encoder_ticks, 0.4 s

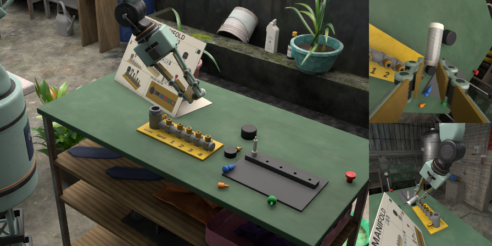R joints -22 46 137 55 -42 -96, 685 60 168, 51 -38 -77, 71 -31 63, 25. Torso joints 255. Base. Camera 217 -1399 976, 25 82 -52, 96 -29 1
1803,2575,3609,2671,1572,959,25,255,0,0,2048

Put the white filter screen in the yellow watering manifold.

1710,2597,3633,2777,1480,796,0,255,0,0,2048
